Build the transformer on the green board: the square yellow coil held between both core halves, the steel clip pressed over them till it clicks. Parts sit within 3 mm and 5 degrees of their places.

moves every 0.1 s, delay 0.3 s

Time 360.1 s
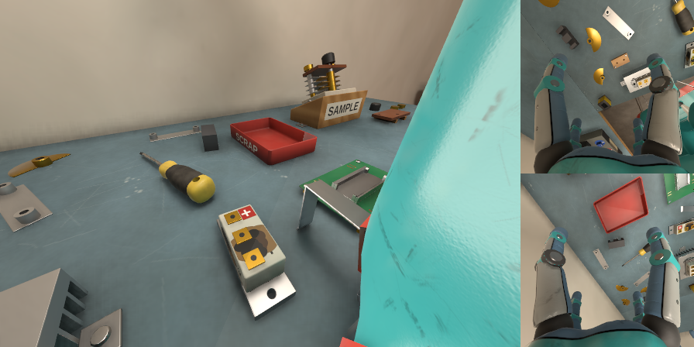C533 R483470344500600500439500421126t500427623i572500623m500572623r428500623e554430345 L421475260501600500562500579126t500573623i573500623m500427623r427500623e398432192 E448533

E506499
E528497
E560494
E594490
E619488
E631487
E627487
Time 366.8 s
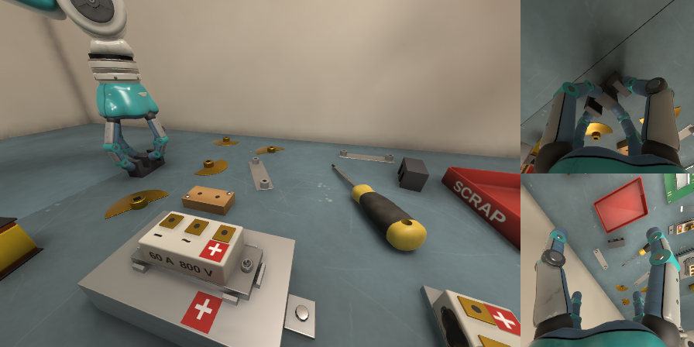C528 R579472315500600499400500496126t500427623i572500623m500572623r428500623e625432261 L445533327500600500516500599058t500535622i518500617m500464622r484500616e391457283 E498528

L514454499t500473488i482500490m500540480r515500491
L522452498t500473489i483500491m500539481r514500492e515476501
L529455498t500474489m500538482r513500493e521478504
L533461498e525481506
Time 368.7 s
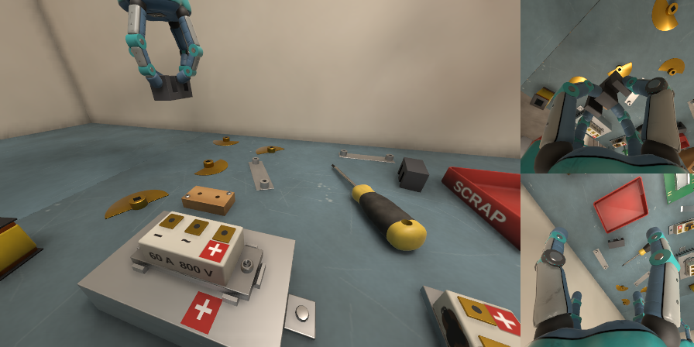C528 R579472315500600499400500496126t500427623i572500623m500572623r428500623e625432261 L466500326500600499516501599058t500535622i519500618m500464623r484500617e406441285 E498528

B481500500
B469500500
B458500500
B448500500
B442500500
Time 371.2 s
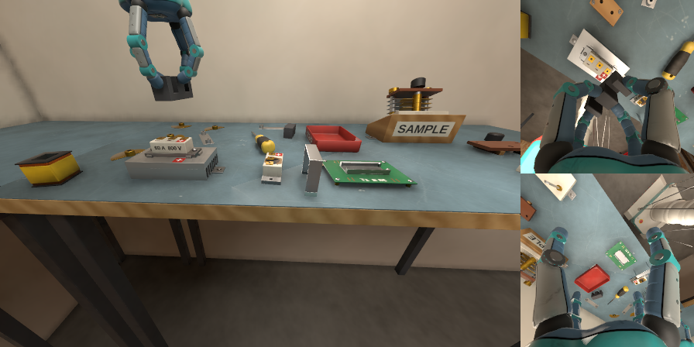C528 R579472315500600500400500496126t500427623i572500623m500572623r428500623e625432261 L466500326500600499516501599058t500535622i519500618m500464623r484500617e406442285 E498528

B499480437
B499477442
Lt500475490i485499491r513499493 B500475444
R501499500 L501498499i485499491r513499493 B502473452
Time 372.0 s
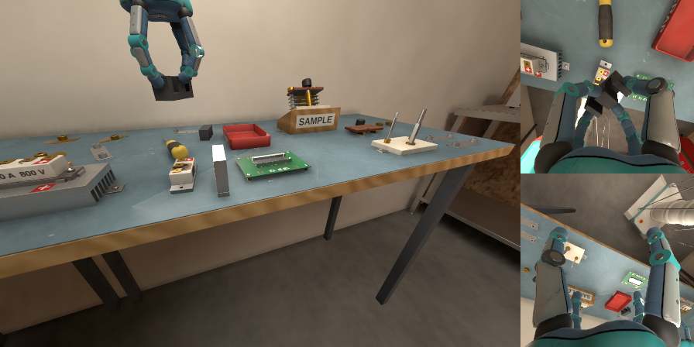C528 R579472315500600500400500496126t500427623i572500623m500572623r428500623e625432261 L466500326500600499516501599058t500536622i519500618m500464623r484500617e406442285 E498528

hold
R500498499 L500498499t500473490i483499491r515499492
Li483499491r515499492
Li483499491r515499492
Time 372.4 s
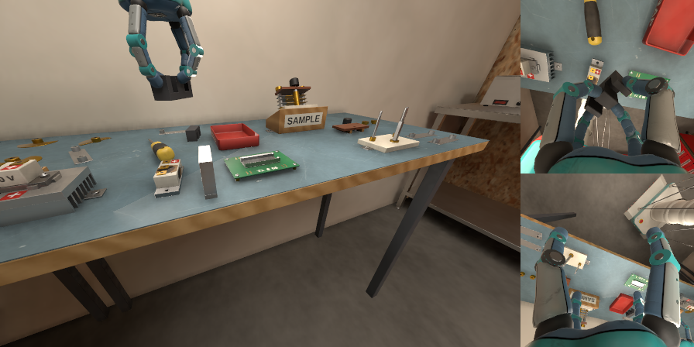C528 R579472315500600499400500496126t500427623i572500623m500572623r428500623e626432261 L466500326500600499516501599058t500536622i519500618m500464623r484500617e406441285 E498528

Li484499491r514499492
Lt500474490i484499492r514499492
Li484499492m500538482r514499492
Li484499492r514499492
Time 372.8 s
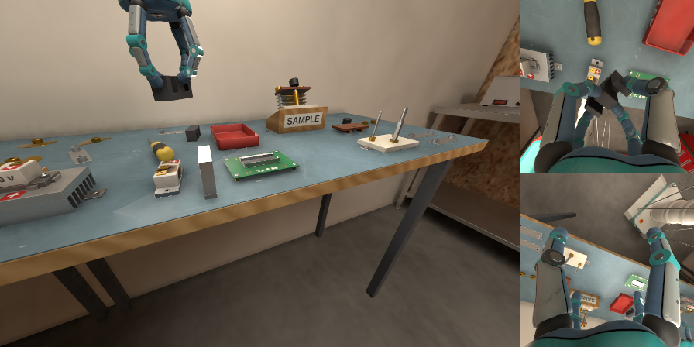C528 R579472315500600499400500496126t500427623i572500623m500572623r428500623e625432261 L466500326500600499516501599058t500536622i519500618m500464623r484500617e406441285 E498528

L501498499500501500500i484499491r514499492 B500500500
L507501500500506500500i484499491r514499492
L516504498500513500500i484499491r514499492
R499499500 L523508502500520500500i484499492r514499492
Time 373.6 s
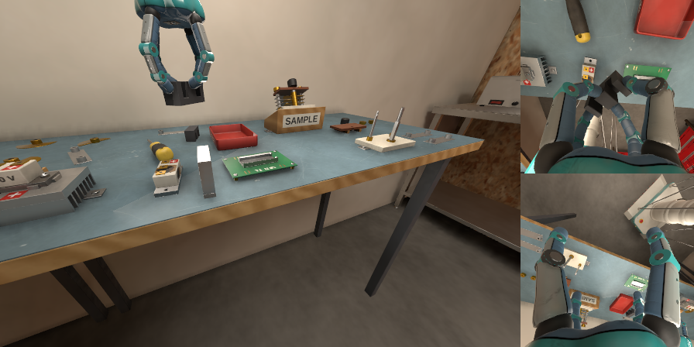C528 R579472315500600500400500496126t500427623i572500623m500572623r428500623e625432261 L472503327500600499533501594059t500536622i519500618m500464623r484500617e411444287 E498528

R502499499 L538522505500532500500i484499491r514499492
L533527504501529499500i484499492r514499492
L528528502501524499500i484499492r514499492
L517525500500515500500i484499492r514499492
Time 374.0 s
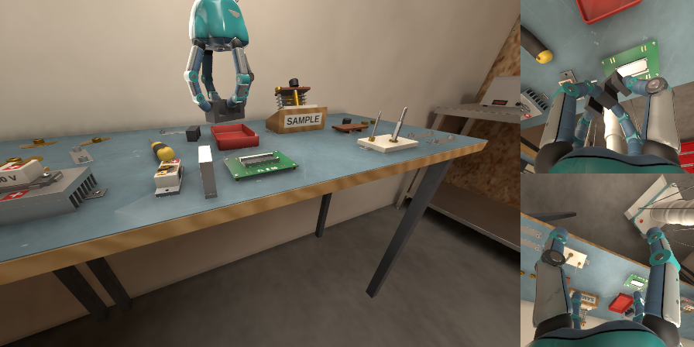C528 R579472315500600500400500496126t500427623i572500623m500572623r428500623e625432261 L487510329500600499572501569059t500536622i519500618m500464623r484500617e425451292 E498528

L507517500500506500500i484499492r514499492
L501508500i484499491r514499492
Li484499491r514499492
Li484499492r514499492
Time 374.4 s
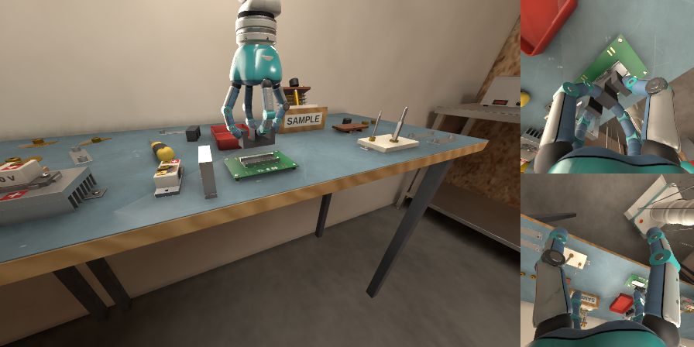C528 R579472315500600499400500496126t500427623i572500623m500572623r428500623e625432261 L499522330500600499591500540059t500536622i519500618m500464623r484500617e437459294 E498528

R500499499 Li484499492r514499492
L500498499i484499492r514499492
Li484498492r514499492
Li484498492r514499492
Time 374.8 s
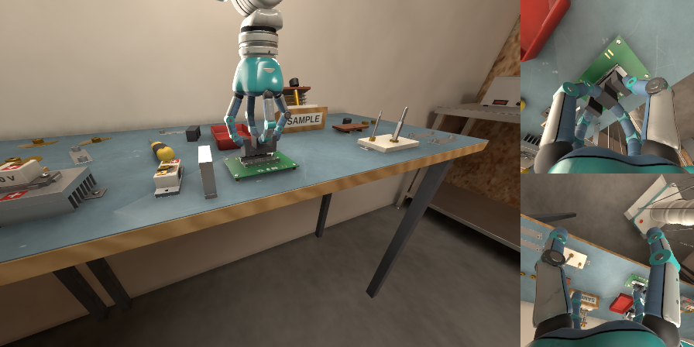C528 R579472315500600499400500496126t500427623i572500623m500572623r428500623e625432261 L500525330500600500592500539059t500536622i519500618m500464623r484500617e437461294 E498528

Li484498491r514499492
Li484498491r514499492
Li484498492r514498492
L501497499i484498492r514498492
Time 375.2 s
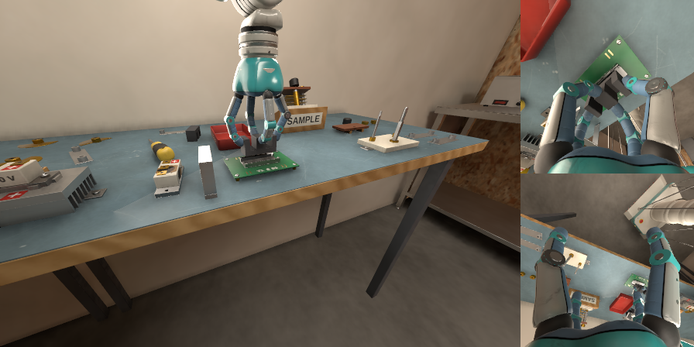C528 R579472315500600499400500496126t500427623i572500623m500572623r428500623e625432261 L500525330500600500592500540059t500536622i519500618m500464623r484500617e437461294 E498528

Li484498492r514498492
L501499499500501500500i484498492r514498492
L501501498501501500500i484498491r514498492
L501503498i484498491r514498492
L501503498501501501500i484498492r514498492
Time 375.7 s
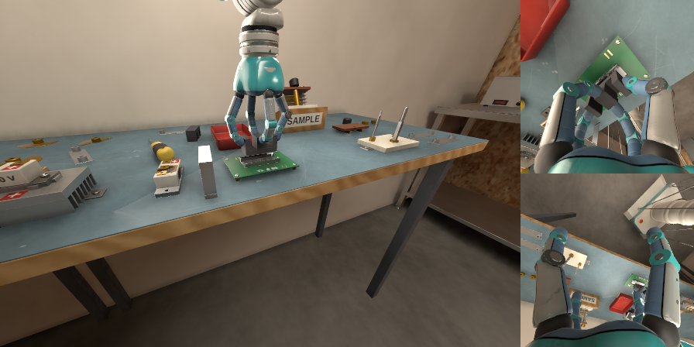C528 R579472315500600499400500496126t500427623i572500623m500572623r428500623e625432261 L500525330500600500592500539059t500536622i519500618m500464623r484500617e437461294 E498528

L501503498i484498492r514498492
L501502499i484498492r514498492
L500503499i484498491r514498492
L500503499i484498491r514498492
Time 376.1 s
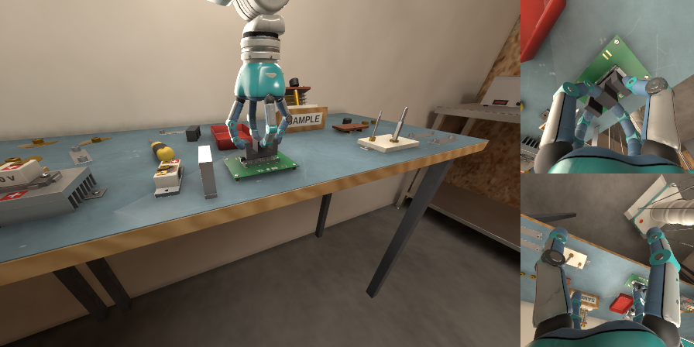C528 R579472315500600499400500496126t500427623i572500623m500572623r428500623e625432261 L500527330499600501592500538059t500536622i519500618m500464623r484500617e438462294 E498528

L500503499i484498492r514498492
L500503499i484498492r514498492
L500502499t500486496i492499496m500521493r507499496
Lt500499500i499500500m500501500r501500500
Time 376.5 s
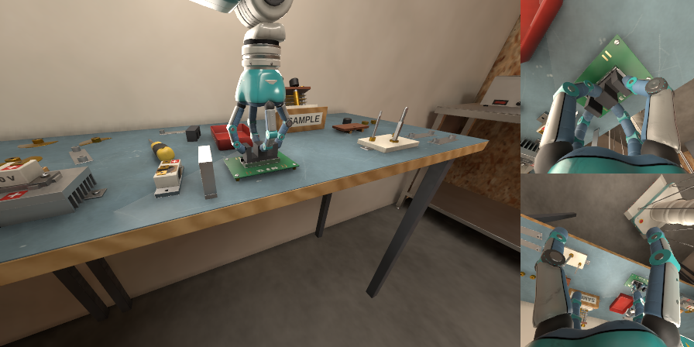C528 R579472315500600499400500496126t500427623i572500623m500572623r428500623e625432261 L500529330499600501593500538059t500536622i519500618m500464623r484500617e438463294 E498528

L500497499t500501500i501500500m500499500r499500500
Lt500503500i502500500m500498500r498500500
L500497499t500503500i503500500m500497500r497500500
L500496499t500507500i513500502m500494500r486500503
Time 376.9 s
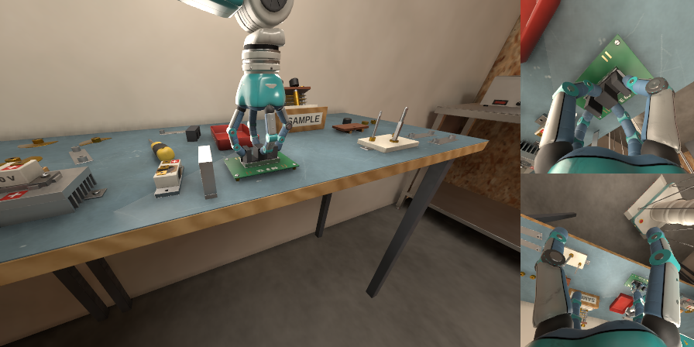C528 R579472315500600499400500496126t500427623i572500623m500572623r428500623e625432261 L500530330499600501593500538062t500537623i520500619m500462623r483500617e438463294 E498528

Lt500505500i517500503r481500504
Lt500501500i516500503m500498500r482500504
Li511500502m500501500r488500503
Lr493500501
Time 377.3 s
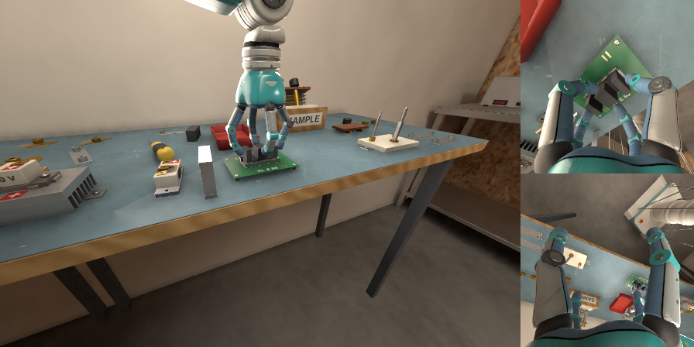C528 R579472315500600499400500496126t500427623i572500623m500572623r428500623e625432261 L500529330499600501592500538071t500542623i527500620m500458623r475500619e438463294 E498528

Li503500501r496500501
L500493499t500499500i499500500m500502500r501500500
L500482499t500491499i486500498m500513498r514500498
L491474495500503500500t500497500i498500500m500503500r502500500
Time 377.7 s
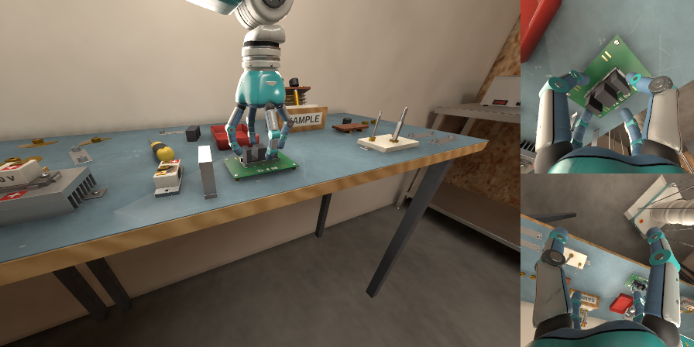C528 R579472315500600499400500496126t500427623i572500623m500572623r428500623e625432261 L500529330499600501593500538072t500542623i541500623m500457623r460500623e438463294 E498528

L475471490500507500500t500490499i487500498m500514498r513500498
L461476486500511500500t500502501i505500501m500497501r495500501
L452486482500513500500
L448495480499515500500
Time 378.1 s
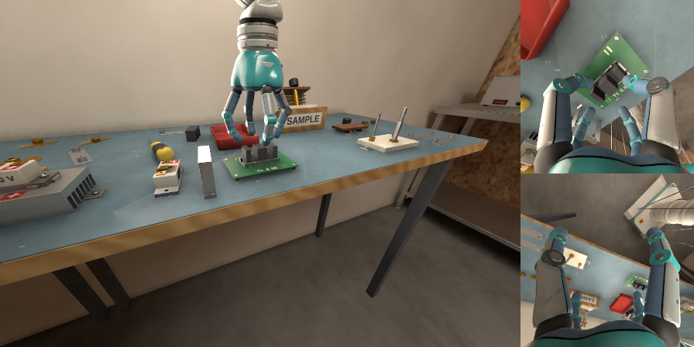C528 R579472315500600499400500496126t500427623i572500623m500572623r428500623e625432261 L498521329499600501594500535060t500537622i535500622m500464622r466500622e436459294 E498528

L448499480499515500500
L448499480500515500500e448494482
L449499479500515501500
L449498478500515501500
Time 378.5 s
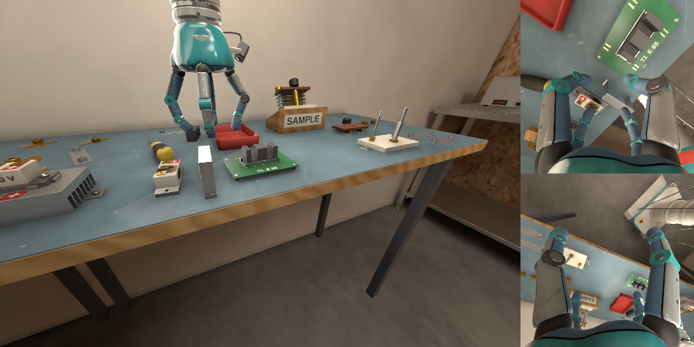C528 R579472315500600499400500496126t500427623i572500623m500572623r428500623e625432261 L477517321500600501599500515063t500538623i538500623m500462623r462500623e415454291 E498528

L449499478499515500500
L449499478499515500500
L449499477499515501500
L450498477500515501500
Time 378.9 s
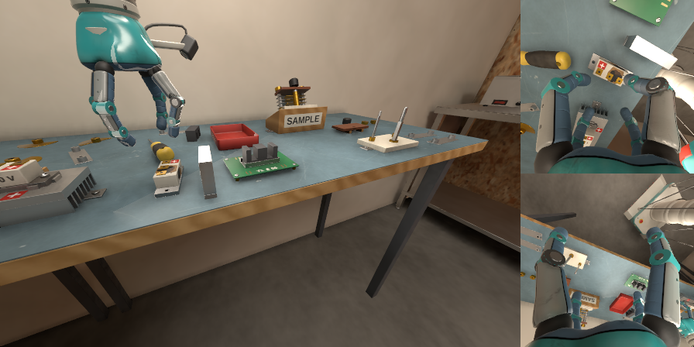C528 R579472315500600499400500496126t500427623i572500623m500572623r428500623e625432261 L455517313500600502600500493064t500539623i539500623m500462623r462500623e393452282 E498528

L450498476500516500500
L451499475500516500500e467496453
L451499474499515500500e472496451
L451498473499515501500e475497448
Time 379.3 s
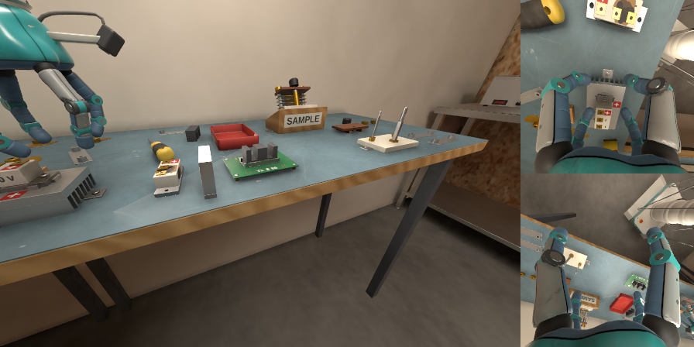C528 R579472315500600499400500496126t500427623i572500623m500572623r428500623e625432261 L433517303500600501596500471064t500539623i539500623m500462623r462500623e374452267 E498528

L452499472500515501500e480496446
L453499470500515500500
L454499469499516500500
L455498467499516501500
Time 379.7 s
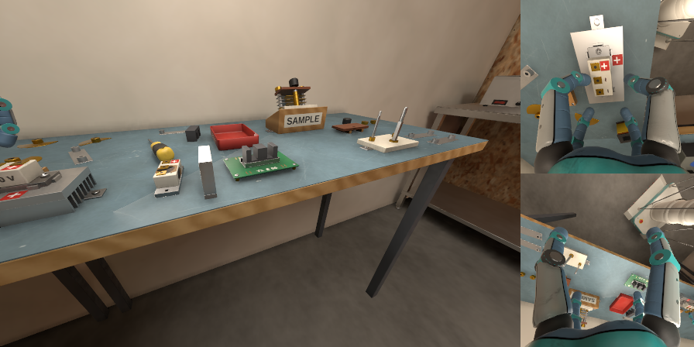C528 R579472315500600499400500496126t500427623i572500623m500572623r428500623e625432261 L412517292500600501587500450064t500539623i539500623m500462623r462500623e361451245 E498528

L456499465499515501500
L458502465500514501500
L462506467500514500500
L471510473499511500500
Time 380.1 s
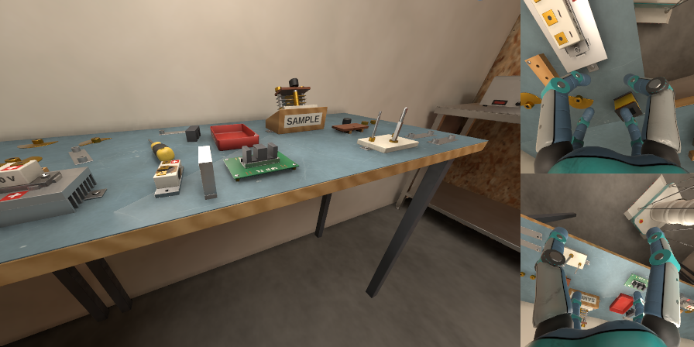C528 R579472315500600499400500496126t500427623i572500623m500572623r428500623e625432261 L392517279500600500573500432064t500539623i539500623m500462623r462500623e356449220 E498528

L483513485499507500500
L492511494
L498505498500501501500
hold
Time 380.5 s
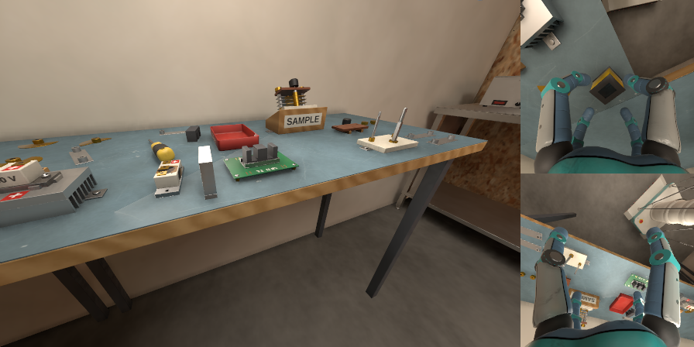C528 R579472315500600499400500496126t500427623i572500623m500572623r428500623e625432261 L378520266501600500560500420064t500539623i539500623m500462623r462500623e359447200 E498528

hold
hold
L499507504
L498515507t500495500i496500500m500504500r504500500
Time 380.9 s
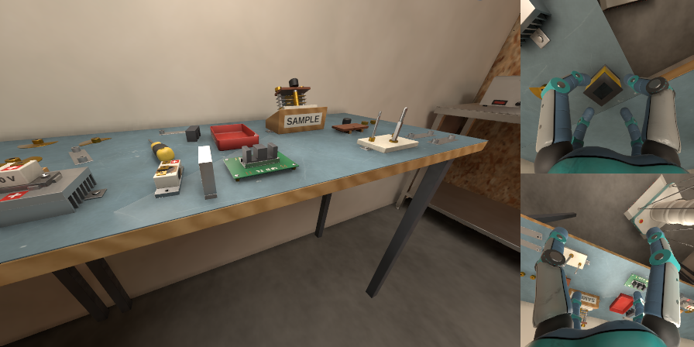C528 R579472315500600499400500496126t500427623i572500623m500572623r428500623e625432261 L377523265500600500559500419064t500539623i539500623m500462623r462500623e359446199 E498528

L498518505500500499500t500488500i488500500m500512500r512500500
L499515502
L500508499t500489497i485500496m500516496r515500496
Lt500478489i470500484m500532483r530500484
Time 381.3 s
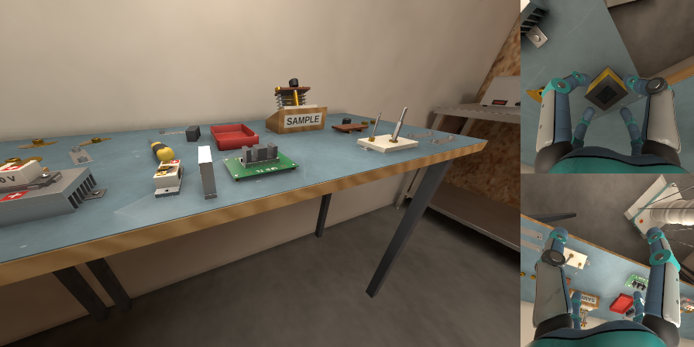C528 R579472315500600499400500496126t500427623i572500623m500572623r428500623e625432261 L376527267500600500559500419059t500536623i537500623m500464623r463500623e359447201 E498528

Lt500466478i459500469m500546466r541500469
Lt500468481i462500473m500544469r538500473
Lt500468480i462500473m500544468r538500473
Lm500544467r538500472
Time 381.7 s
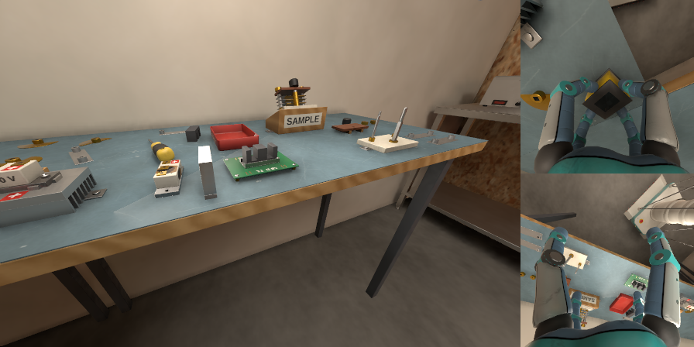C528 R579472315500600499400500496126t500427623i572500623m500572623r428500623e625432261 L376531267501600500559500419045t500529622i525500621m500470622r475500621e358447203 E498528

Li462500472m500545467
Lt500467480i461500471m500545466r539500471
L500498500t500466478i460500469m500546464r540500469
hold
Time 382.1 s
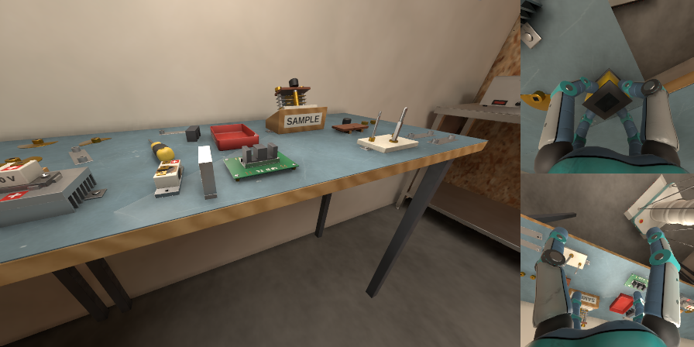C528 R579472315500600499400500496126t500427623i572500623m500572623r428500623e625432261 L376531267501600500559500419045t500528622i525500621m500471622r475500621e358447203 E498528

hold
hold
L500488500e500502495
L501476501e501502491
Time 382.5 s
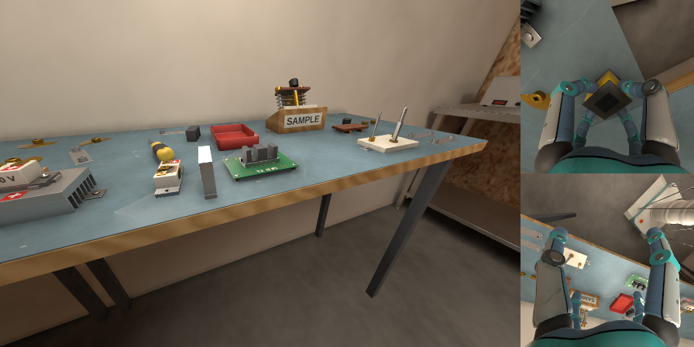C528 R579472315500600499400500496126t500427623i572500623m500572623r428500623e625432261 L376531267501600500559500419044t500528622i525500621m500471622r475500621e358447204 E498528

L506464504
L513457507500501500500
L523461516
L533472523500502500500m500547463
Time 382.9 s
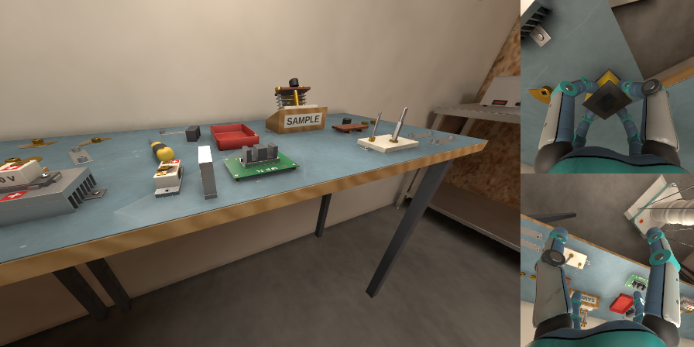C528 R579472315500600499400500496126t500427623i572500623m500572623r428500623e625432261 L377524268501600500559500419044t500528622i525500621m500471622r475500621e358448202 E498528

L540485528500502500500
L544494529500502500500
L545498528500503500500
L546499527500503500500
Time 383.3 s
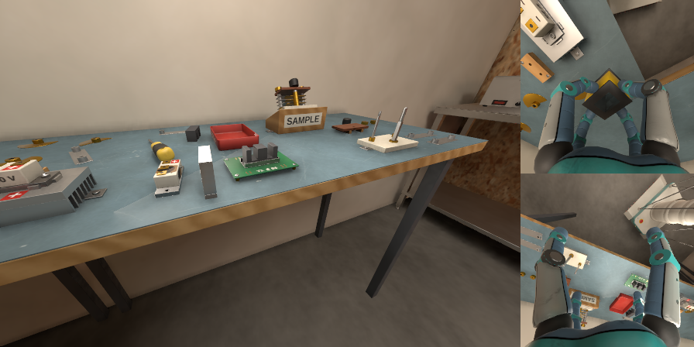C528 R579472315500600500400500496126t500427623i572500623m500572623r428500623e625432261 L388510276500600500557500418044t500528622i525500621m500471622r475500621e357447208 E498528

L546499526500502500500e512501556
L546498525501502500500
L547498524501503500500
L547498523
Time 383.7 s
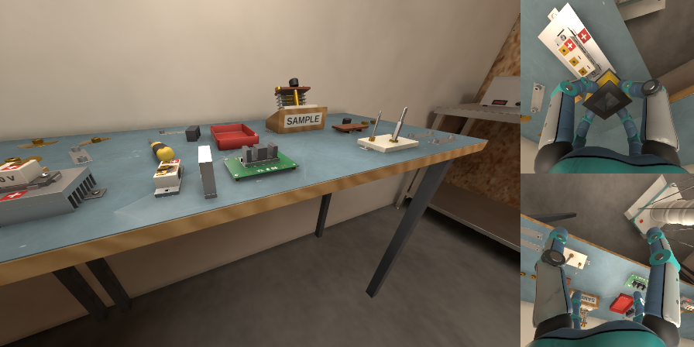C528 R579472315500600500400500496126t500427623i572500623m500572623r428500623e625432261 L407510288500600499553500415044t500528622i525500621m500471622r475500621e358449232 E498528

L548498523500502499500
L548498522501503499500e532500544
L548498521501503500500e535499541
L548498521501503500500e539501539
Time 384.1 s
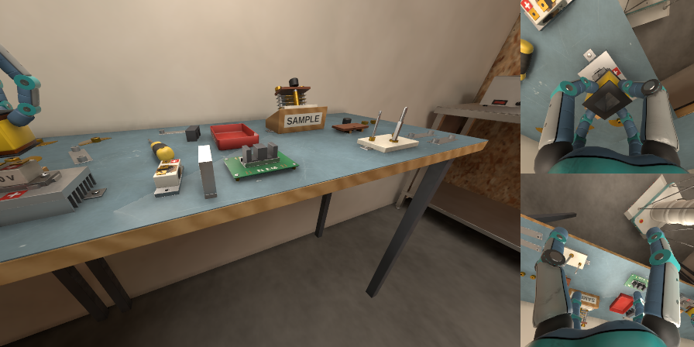C528 R579472315500600500400500496126t500427623i572500623m500572623r428500623e625432261 L427510299500600500551500414044t500528622i525500621m500471622r475500621e366450255 E498528

L549498521500503500500e541502536
L549498521500502500500e543502532
L548498521501502500500e545502528
L548498520501503500500e545503524
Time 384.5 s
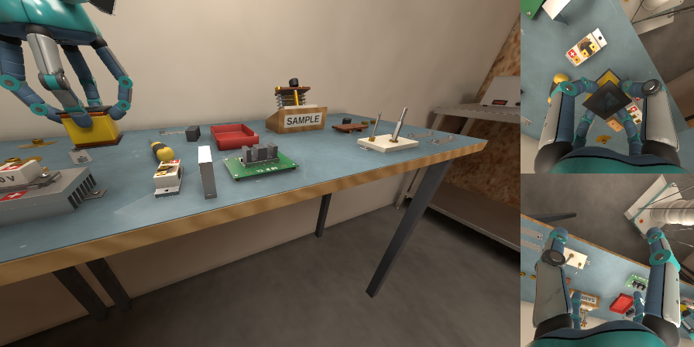C528 R579472315500600500400500496126t500427623i572500623m500572623r428500623e625432261 L448510308500600500547500412044t500528622i525500621m500471622r475500621e381450273 E498528

L549498519501503500500e548503521
L549498519501503500500e549502517
L549499519
L549499519501502500500
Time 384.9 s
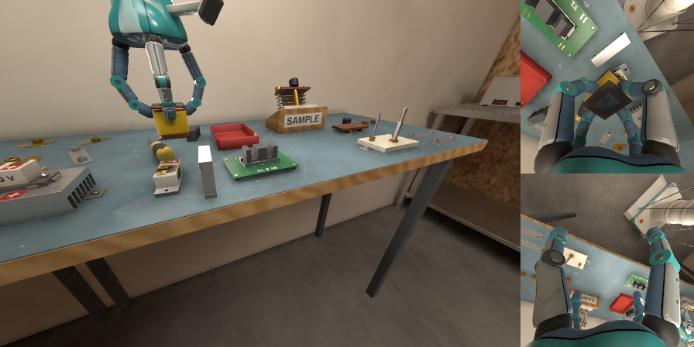C528 R579472315500600499400500496126t500427623i572500623m500572623r428500623e625432261 L469510317499600500543500410044t500528622i525500621m500471622r475500621e401451286 E498528

L546504517500503500500
L540509515
L526512510501501500500
L512512505i460499470m500546462r540499469
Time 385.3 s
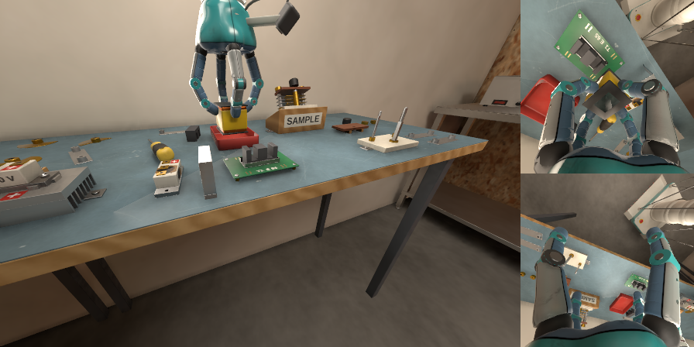C528 R579472315500600499400500496126t500427623i572500623m500572623r428500623e625432261 L490511326499600500540501409044t500528622i525500621m500471622r475500621e423453292 E498528

L503507501
hold
hold
hold
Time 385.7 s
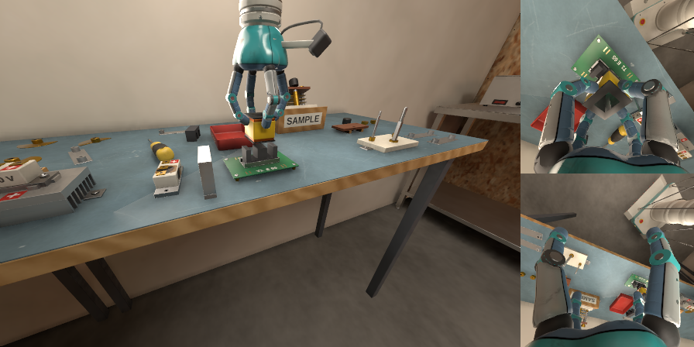C528 R579472315500600499400500496126t500427623i572500623m500572623r428500623e625432261 L500516330499600500539501408044t500528622i525500621m500471622r475500621e437458294 E498528

L499499499500500499500
L499501499
L500503499500501499500
L500504499
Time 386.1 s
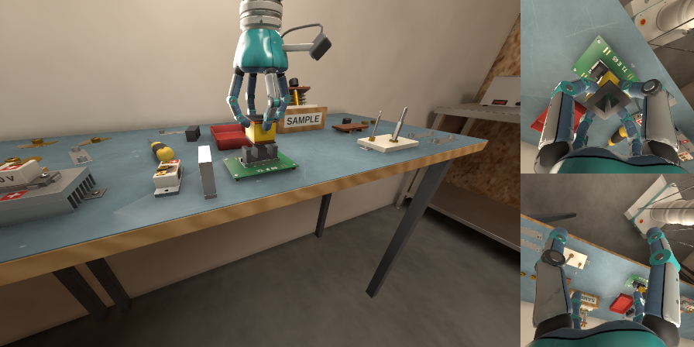C528 R579472315500600499400500496126t500427623i572500623m500572623r428500623e625432261 L500517330499600501539501408044t500528622i525500621m500471622r475500621e437458294 E498528

L500504499
L500504499
L500503499
L500503499
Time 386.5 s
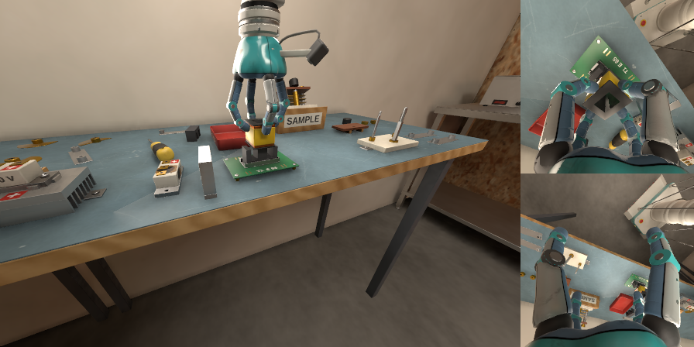C528 R579472315500600499400500496126t500427623i572500623m500572623r428500623e625432261 L500519330500600500538500408044t500528622i525500621m500471622r475500621e437459294 E498528

L500504499
L500504498
L500504498i460499470m500547461r540499469
L500503499i460499470r540499469
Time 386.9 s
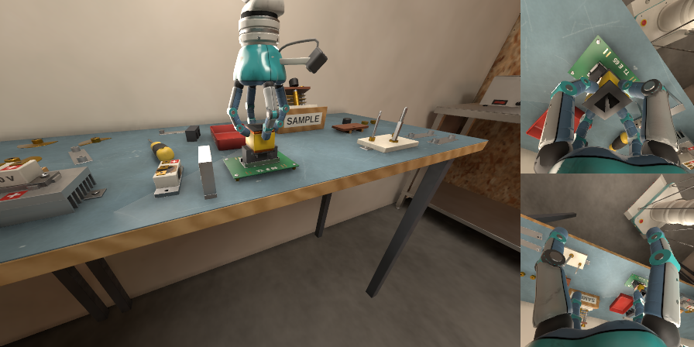C528 R579472315500600499400500496126t500427623i572500623m500572623r428500623e625432261 L500521330500600501538500408044t500528622i525500621m500471622r475500621e437461294 E498528

L500503499i460499470r540499469
L500503499i460499470r540499469
L500503499t500481491i476499488m500529485r524499488
L500500499t500499500i499500500m500501500r501500500
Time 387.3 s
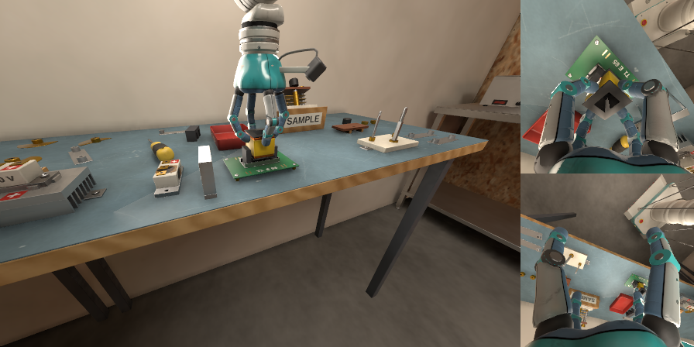C528 R579472315500600499400500496126t500427623i572500623m500572623r428500623e625432261 L500524330500600500538500408044t500528622i525500621m500471622r475500621e437462294 E498528

L500498499t500501500i501500500m500499500r499500500
L500497499t500502500i502500500m500498500r498500500
Lt500503500i502500500m500498500r497500500
L500497499t500505500i506500500m500496500r493500500
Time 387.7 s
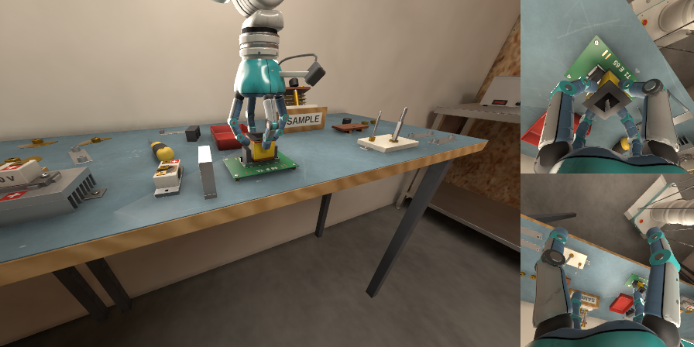C528 R579472315500600499400500496126t500427623i572500623m500572623r428500623e625432261 L500525330500600501538500408048t500530622i526500621m500469623r474500621e437463294 E498528

L500497499t500505501i508500501r492500501
hold
Li504500501r496500501
Li502500501r498500501
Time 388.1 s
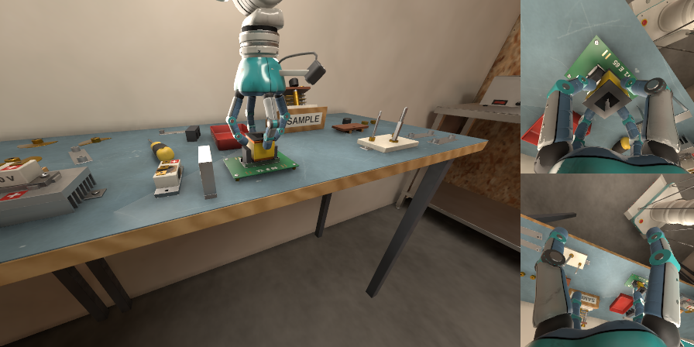C528 R579472315500600499400500496126t500427623i572500623m500572623r428500623e625432261 L500525330500600501538500408055t500534622i531500621m500466623r469500621e437463294 E498528

hold
L500494499
L500486499
L494477501
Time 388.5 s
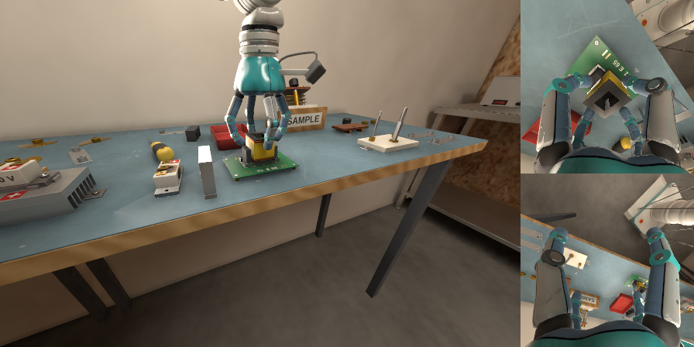C528 R579472315500600499400500496126t500427623i572500623m500572623r428500623e625432261 L500524330500600501538500408060t500537623i536500623m500464623r464500623e437462294 E498528

L484470505
L476470508
L471472511
L474480509
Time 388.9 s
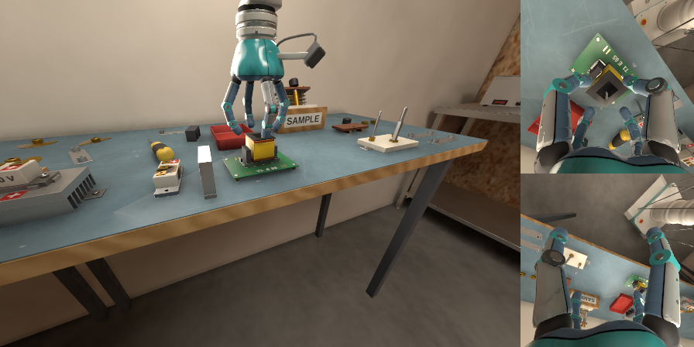C528 R579472315500600499400500496126t500427623i572500623m500572623r428500623e625432261 L498518331500600501538500408060t500537623i536500623m500464623r464500623e436460294 E498528

L482486506
L490492503
L496495501
hold
